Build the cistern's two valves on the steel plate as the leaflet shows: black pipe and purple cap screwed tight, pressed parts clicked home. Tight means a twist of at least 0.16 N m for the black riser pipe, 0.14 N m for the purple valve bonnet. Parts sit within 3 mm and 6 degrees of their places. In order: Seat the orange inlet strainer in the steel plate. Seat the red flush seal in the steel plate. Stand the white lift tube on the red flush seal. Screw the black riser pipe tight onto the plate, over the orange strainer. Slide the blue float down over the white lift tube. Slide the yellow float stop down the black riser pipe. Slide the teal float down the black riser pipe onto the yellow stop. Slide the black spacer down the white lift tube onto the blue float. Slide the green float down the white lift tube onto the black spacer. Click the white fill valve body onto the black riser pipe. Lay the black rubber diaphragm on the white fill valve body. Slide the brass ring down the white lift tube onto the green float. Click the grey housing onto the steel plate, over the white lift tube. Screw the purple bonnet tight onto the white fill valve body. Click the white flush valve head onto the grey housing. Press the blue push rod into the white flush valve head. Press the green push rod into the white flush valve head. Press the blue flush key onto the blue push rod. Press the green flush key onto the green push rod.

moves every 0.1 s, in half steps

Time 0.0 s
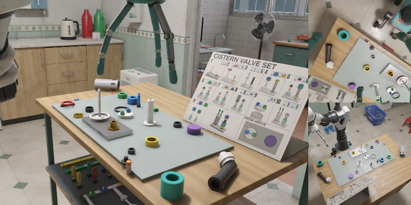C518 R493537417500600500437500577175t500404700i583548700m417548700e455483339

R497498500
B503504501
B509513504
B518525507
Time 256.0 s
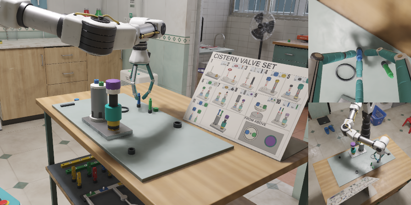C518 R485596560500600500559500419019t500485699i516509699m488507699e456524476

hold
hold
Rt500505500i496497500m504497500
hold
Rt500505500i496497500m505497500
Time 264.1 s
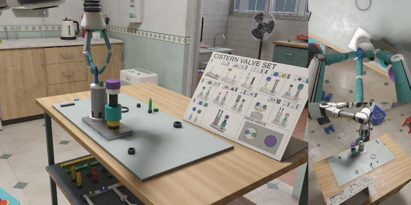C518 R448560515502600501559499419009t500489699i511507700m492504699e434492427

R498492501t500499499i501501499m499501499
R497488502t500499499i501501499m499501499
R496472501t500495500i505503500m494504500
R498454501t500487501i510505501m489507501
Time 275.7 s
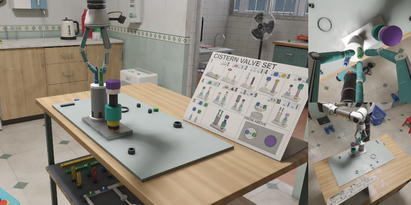C518 R454556508504600500460502409029t500479699i518511699m482510699e428487422

R481430530499490498500i503501500
R464452561498476501500
R448482591498464501500
R435518614497454502500
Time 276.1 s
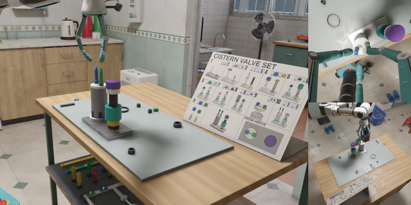C518 R449548515504600500469502405036t500476699i521512699m479512699e436492429

R427542627498448501500
R423556632499446503500
R421560633499446503500e571592650
R421562633499446503500e555584656
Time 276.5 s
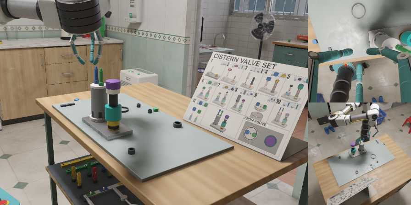C518 R438556536503600500498500400036t500476699i521512699m479512699e451509453

R421564633498446501500e543562652
R420568632498448501500e531546646
R422572628501448502500e518532637
R424580624501450502500e507538628
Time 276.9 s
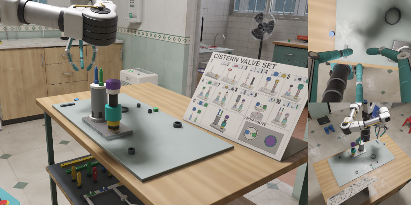C518 R426567558502600499527499404036t500476699i521512699m479512699e458518480

R430588618501452502500e498546618
R437600606501456502500
R445608593503462501500
R457606568503470501500
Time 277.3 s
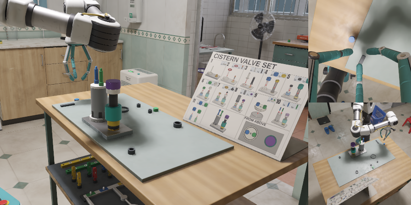C518 R416583576501600499551499414036t500476699i521512699m479512699e456526500

R471596546503480501500
R482572524
R491550511
R495526503
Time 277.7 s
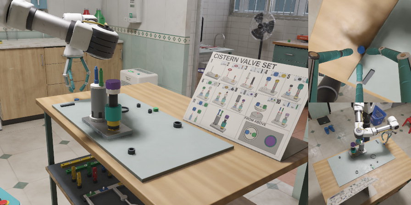C518 R412596582500600500558500419036t500476699i521512699m479512699e454532504

R496512501
hold
hold
hold
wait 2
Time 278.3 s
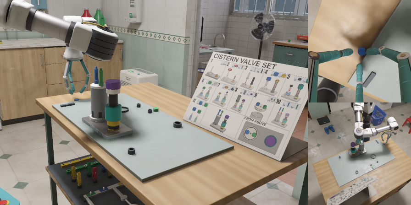C518 R412598582500600501558500419036t500476699i521512699m479512699e454533504

R500516500500498500500t500501500i499499500m501500500
R501534502t500506499i492495498m508496498
R503546501t500501500i498499500m501500500
R501544502t500504499i495497499m505497499
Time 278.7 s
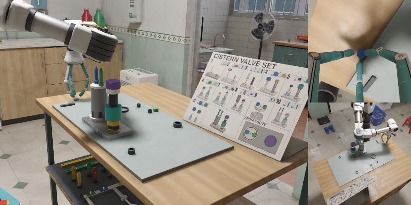C518 R413603582500600500559500419028t500479699i517510699m482510699e453535503

R500534500t500499501i502502501m498501501
R497524499
R497514499i503502501
hold
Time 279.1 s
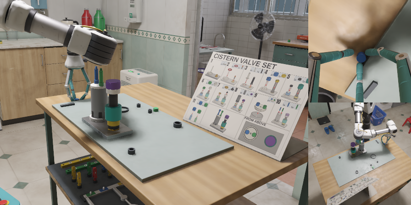C518 R413608582500600500559500419030t500479700i518511699m482511699e453537503

hold
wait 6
Rt500505500i496497500m504498500
hold
Rt500505500i496497500m504498500
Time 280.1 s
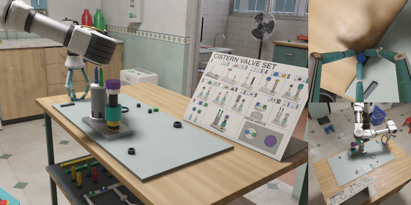C518 R413608582500600500559500419023t500483700i515509700m484509699e453537503

Rt500505500i496498500m504498500
Rt500505500i499500500m499500500
Rt500501500m499500500
Rt500504498i493496497m507496497
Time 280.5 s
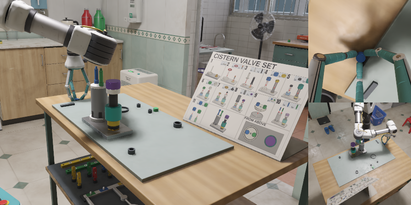C518 R413608582500600500559500419020t500487700i515509700m484509700e453537503

Rt500508497i487492495m515492495
Rt500512495i483490493m518491493
Rt500511496m517491494
Ri483492494
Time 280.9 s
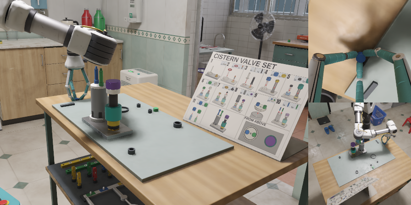C518 R413608582500600500559500419015t500489698i513507699m486508699e453537503

Rm516491494
hold
hold
R498476497498500501500
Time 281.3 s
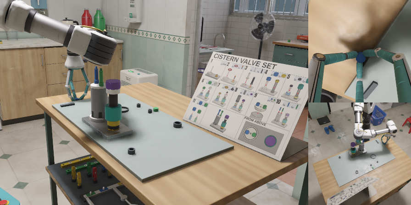C518 R413608582500600500559500419015t500489698i513507699m486508699e453537503

R500450493
R508412480
R517386464
R532370440499500498500i483493494m516492494
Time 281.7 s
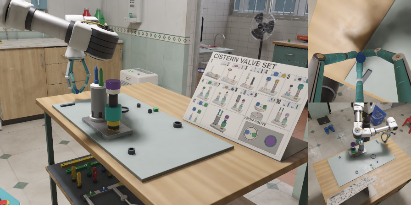C518 R415594579500600500559500419015t500489698i513507699m486508699e454532501

R541370419
R551378400
R556388390
R560398382
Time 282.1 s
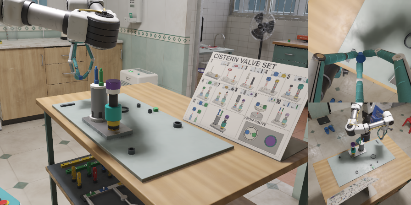C518 R423575563500600500559500419015t500489698i513507699m486508699e458521486

R562404378
R563410375
R563412372
R563414372
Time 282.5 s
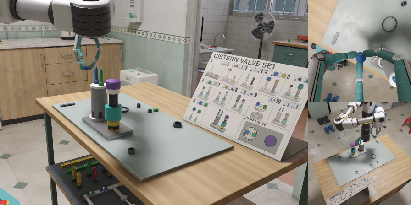C518 R434561543500600500559500419015t500489698i513507699m486508699e455510462

R564416374
R562422381
R556432390t500509497i483494494m517493494
R547456405
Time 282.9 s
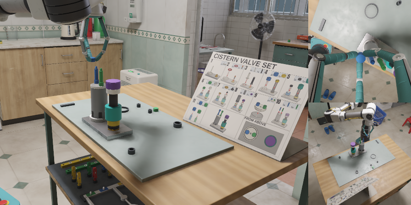C518 R444549523500600500559500419016t500489698i513508699m486508699e445500440

R536480425
R522504451
R511518473
R502516492
